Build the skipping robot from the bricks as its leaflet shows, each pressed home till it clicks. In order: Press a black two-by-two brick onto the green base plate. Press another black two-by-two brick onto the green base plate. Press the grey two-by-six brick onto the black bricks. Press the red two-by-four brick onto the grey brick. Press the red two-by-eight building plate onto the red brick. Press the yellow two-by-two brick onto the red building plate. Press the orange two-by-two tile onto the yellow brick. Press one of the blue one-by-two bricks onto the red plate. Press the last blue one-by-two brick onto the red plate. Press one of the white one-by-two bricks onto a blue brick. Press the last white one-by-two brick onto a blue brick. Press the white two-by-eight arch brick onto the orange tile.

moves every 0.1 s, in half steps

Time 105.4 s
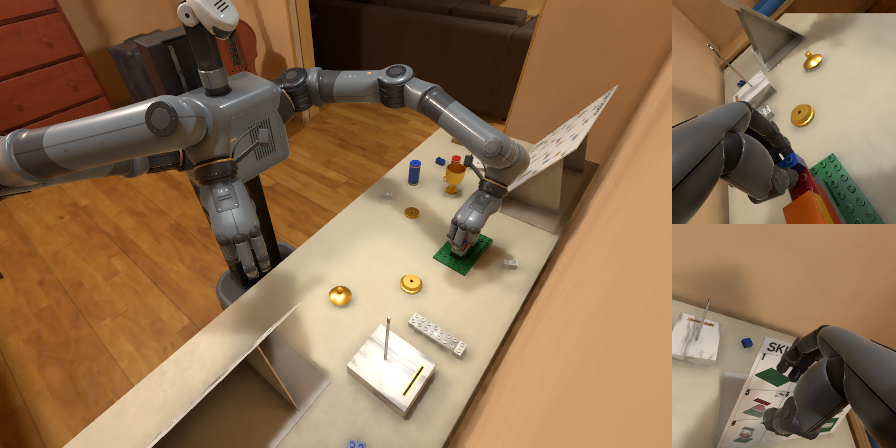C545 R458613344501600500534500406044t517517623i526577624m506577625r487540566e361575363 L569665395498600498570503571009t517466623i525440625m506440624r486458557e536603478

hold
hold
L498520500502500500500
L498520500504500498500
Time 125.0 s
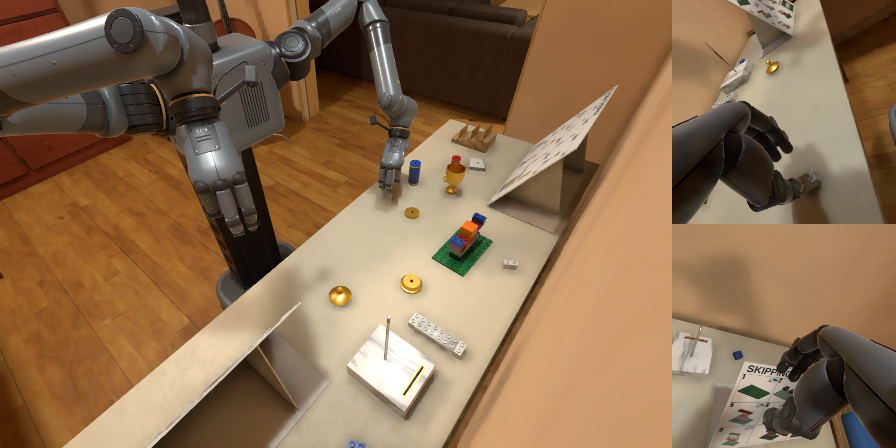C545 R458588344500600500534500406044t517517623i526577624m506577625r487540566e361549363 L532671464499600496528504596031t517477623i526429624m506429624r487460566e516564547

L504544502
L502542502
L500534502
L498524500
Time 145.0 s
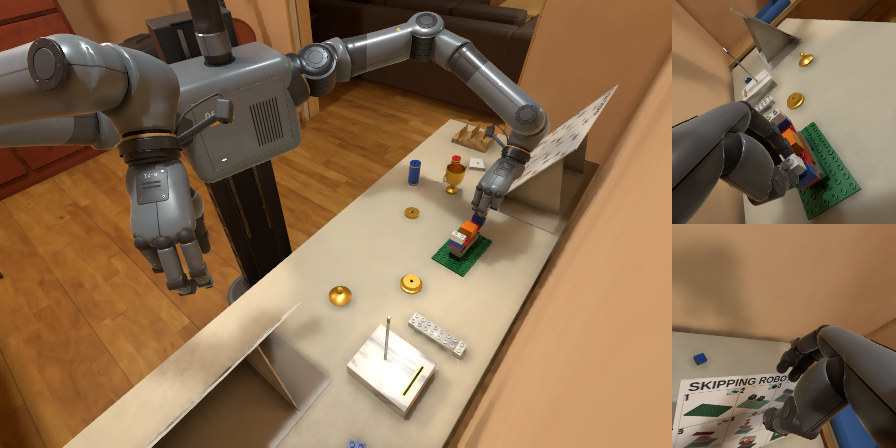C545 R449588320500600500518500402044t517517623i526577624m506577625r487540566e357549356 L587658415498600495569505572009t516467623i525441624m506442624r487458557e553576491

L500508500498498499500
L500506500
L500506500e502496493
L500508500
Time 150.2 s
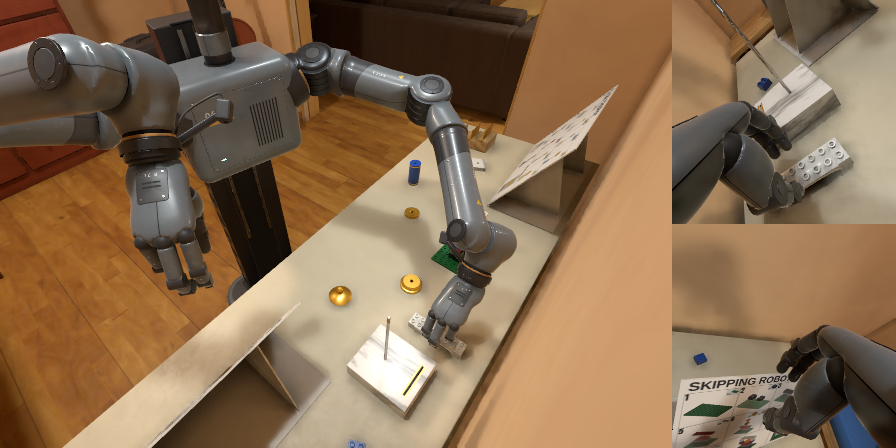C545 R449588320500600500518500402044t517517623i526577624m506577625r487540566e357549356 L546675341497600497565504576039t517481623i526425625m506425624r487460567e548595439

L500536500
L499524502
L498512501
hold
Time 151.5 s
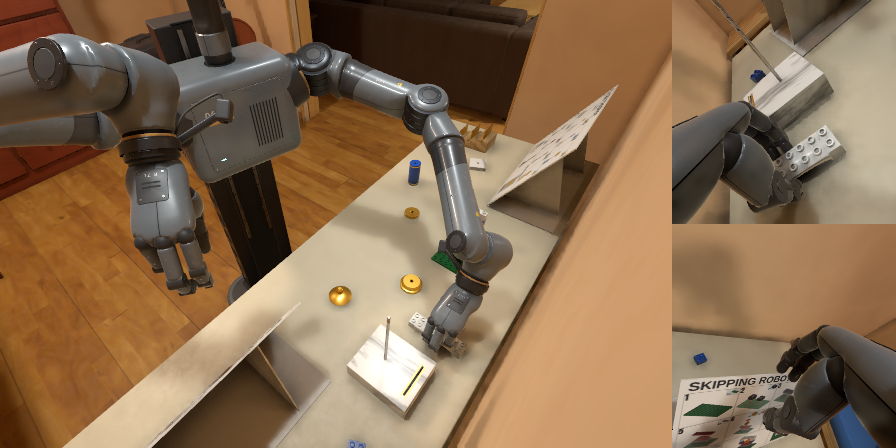C545 R449588320500600500518500402044t517517623i526577624m506577625r487540566e357549356 L547683342497600497565504576031t517478623i526431625m506430624r487460567e547599438

Lt500497500m500504500
Lt500502500i500499500m500504500
Lt500495499i500503499m500502499
Lt502479495i499510497m500507497r500500498
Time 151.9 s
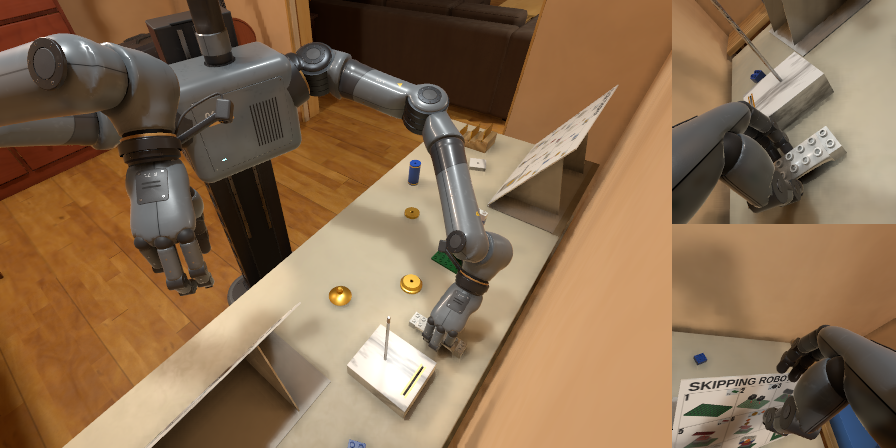C545 R449588320500600500518500402044t517517623i526577624m506577625r487540566e357549356 L547683342497600497565504576028t517477623i525433624m506432624r487460567e547599438

Lt503466488i499517495m500513494r500500497
Lt504464486i498519494m500516493r500500497
Lt504464486i498520494m500517493r500500497
L500496500t505465486r500500497
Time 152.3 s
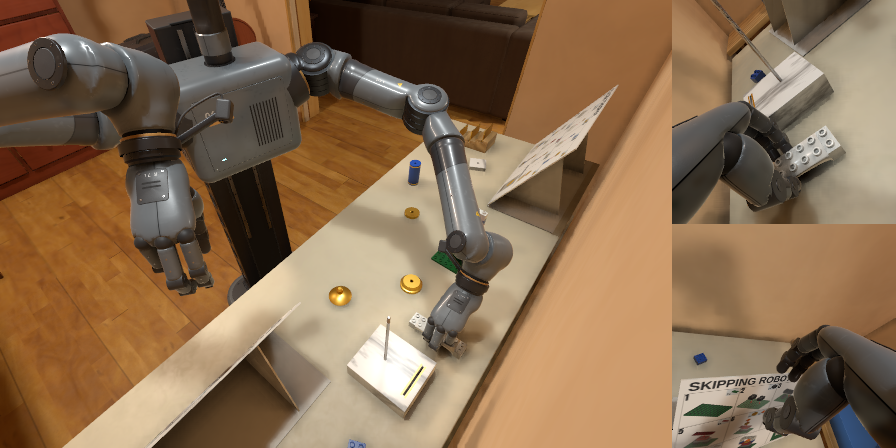C545 R449588320500600500518500402044t517517623i526577624m506577625r487540566e357549356 L547683342497600497565504576025t516475623i525433625m506433624r487460563e547599438

L500484500r500500497e504482505
L501468502500498500500r500500497
L505454511500488500500
L511448524500478500500r500499497
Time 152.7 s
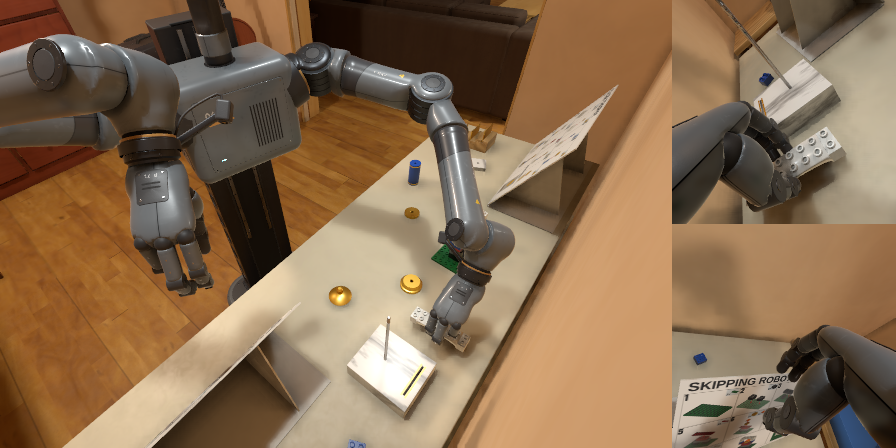C545 R449588320500600500518500402044t517517623i526577624m506577625r487540566e357549356 L547676342498600497562504579025t516475623i525433625m506433624r487460559e549594440

L518450539500470500500
L523456548500464500500e524434560
L526462551500464500500i498520493r500499499
L526466551500464500500
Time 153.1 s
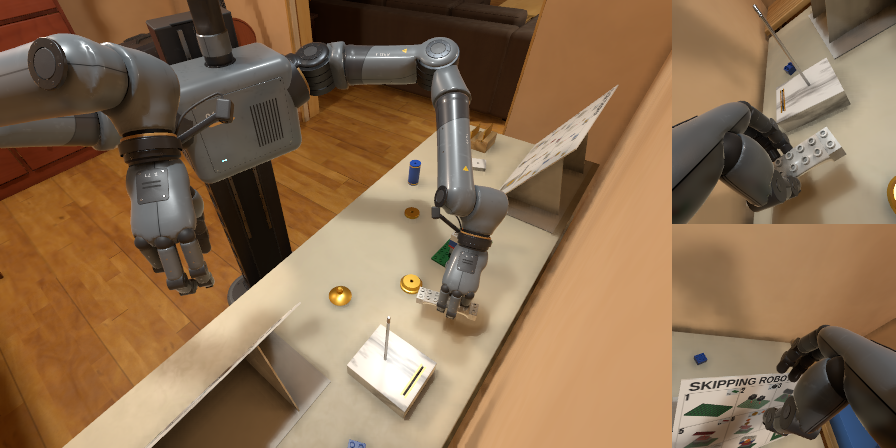C545 R449588320500600500518500402044t517517623i526577624m506577625r487540566e357550356 L553666353499600496537504593025t516475623i525433625m506433624r487458557e554580454

L526470553500462500500
L527472555502462501500
L527472557502462501500
L527474557500462500500
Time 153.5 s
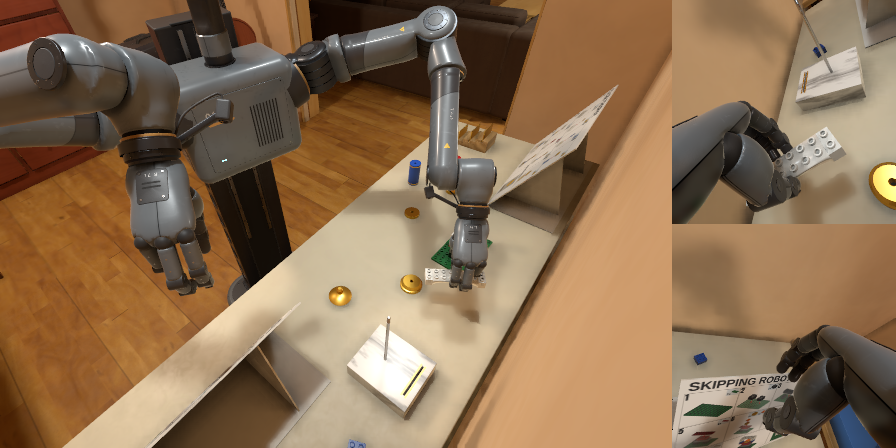C545 R449588320500600500518500402044t517517623i526577624m506577625r487540566e357549356 L559659365500600497509503599025t516475623i525433625m506433624r487458557e554568466

L525476555500462500500
L525476555501462502500
L527476557501462502500
L527474555500462500500
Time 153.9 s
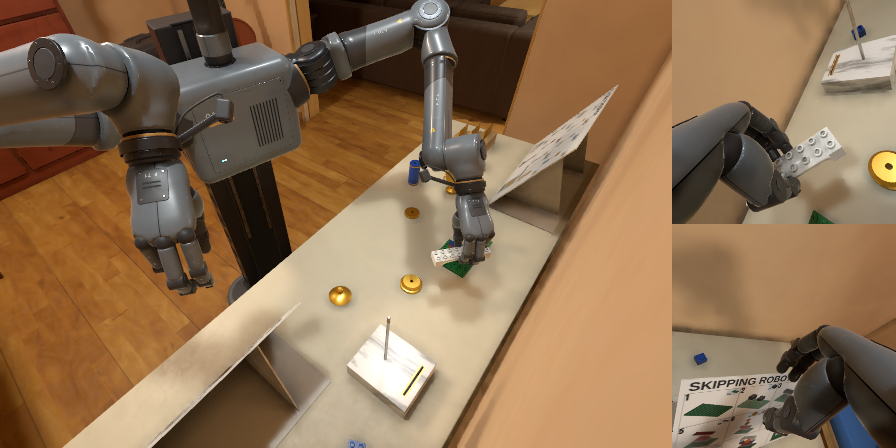C545 R450588320500600500518500402044t517517623i526577624m506577625r487540566e357549356 L564654378500600496481504598025t516475623i525433625m506433624r487458557e553567482

L527474555500464500500
L529476554500464500500
L529478554500462500500
L527480557500462500500
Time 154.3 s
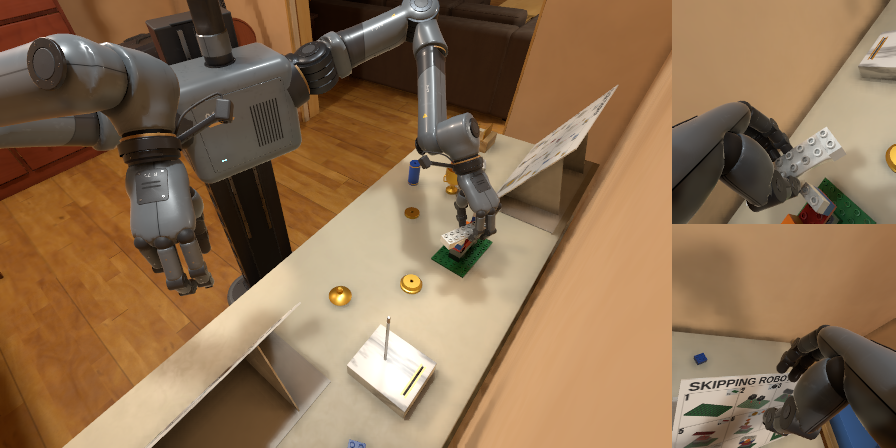C545 R449588320500600500518500402044t517517623i526577624m506577625r487540566e357549356 L570649390502600496454504589025t516475623i525433625m506433624r487458557e549566495

L527482557500464500500t507465486r500499500
L528488558502464499500
L526502553502464499500
L521518542500468500500
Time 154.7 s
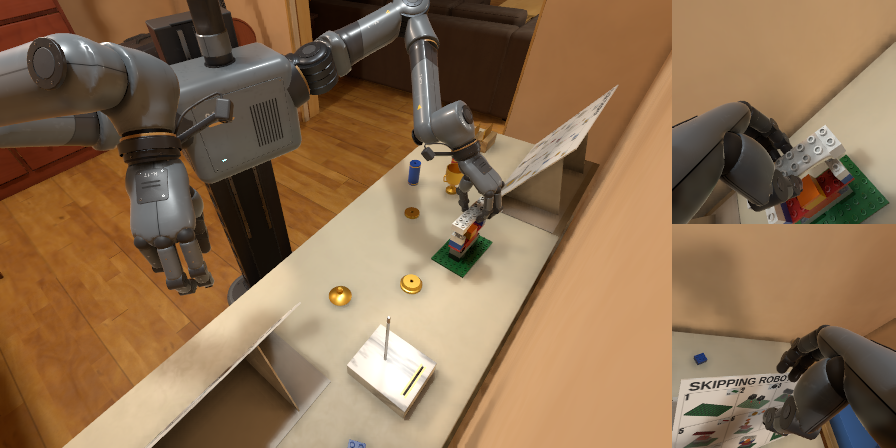C545 R449588320500600500518500402044t517517623i526577624m506577625r487540566e357549356 L575647401503600497434504575025t518475623i525433625m506434624r486457557e545566504

L511528522501480502500
L504528505
L500518500
hold
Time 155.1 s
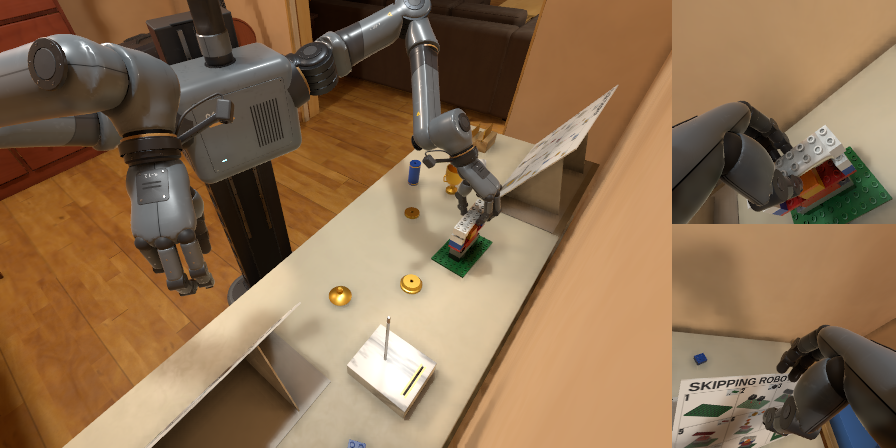C545 R450588320500600500518500402044t517517623i526577624m506577625r487540566e357549356 L577652404502600497428503569025t518475623i525433625m506434624r486457557e545567504

Lt503464485m500515494
hold
hold
L505502503499504502500
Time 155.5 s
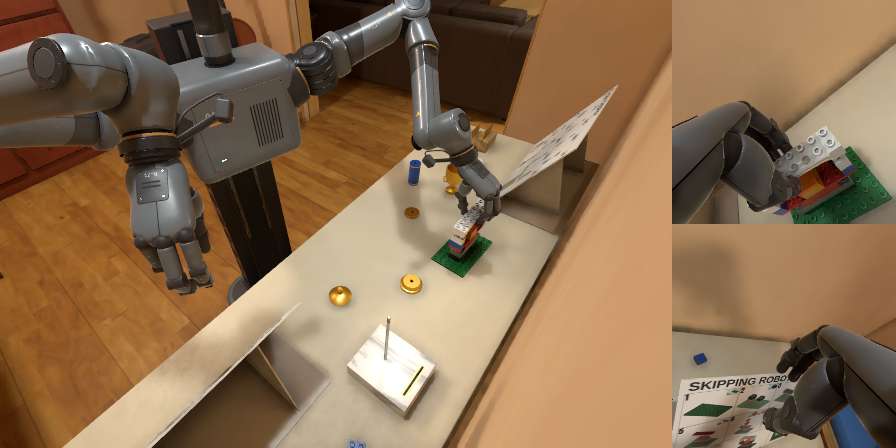C545 R449588320500600500518500402044t517517623i526577624m506577625r487540566e357549356 L577652404502600497428503569025t517475623i525433625m506433624r486457557e545567504

L506502507497510505500
L504504505
L501506502
L500508500
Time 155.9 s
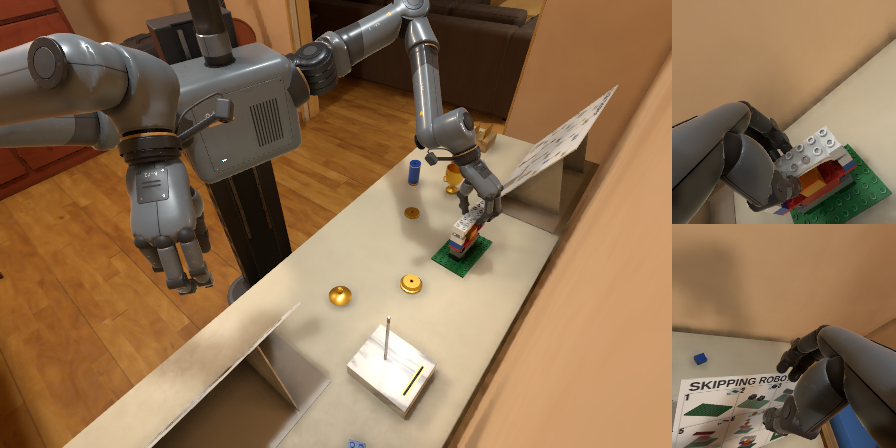C545 R449588320500600500518500402044t517517623i526577624m506577625r487540566e357549356 L578653405500600496431503572025t517475623i525433625m506433624r486457557e545567505

L500506500
L500506500
L500508500
hold
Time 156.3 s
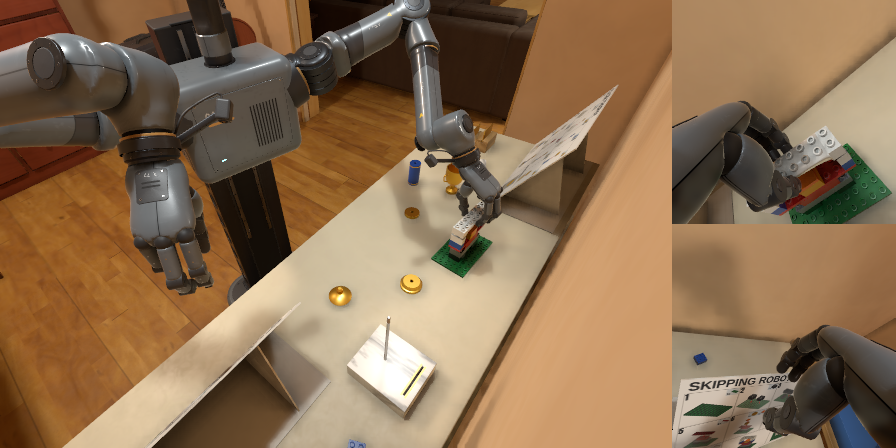C545 R449588320500600500518500402044t517517623i526577624m506577625r487540566e357549356 L578654405500600496431503572025t517475623i525433625m506433624r486457557e545567504

hold
hold
L500502500500496500500
L498498501500494500500
L498500501
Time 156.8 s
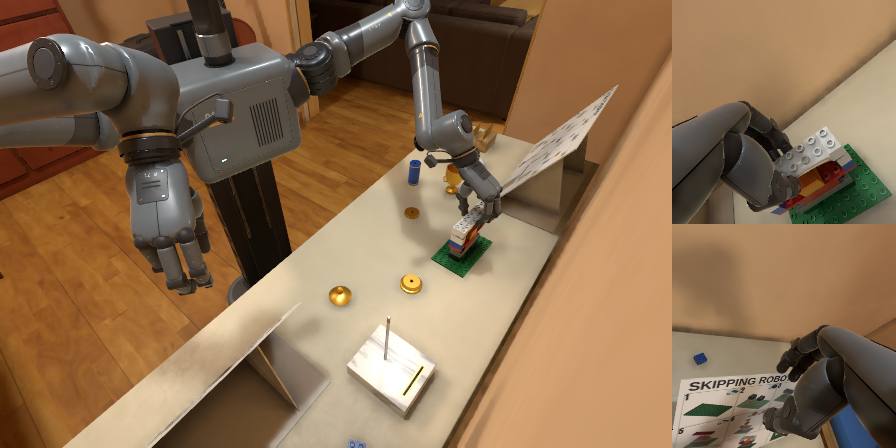C545 R449588320500600500518500402044t517517623i526577624m506577625r487540566e357549356 L578654405500600496429503571025t516475623i525433625m506433624r486457557e545567504

L500504500
L500504500
L498504501
L498506501
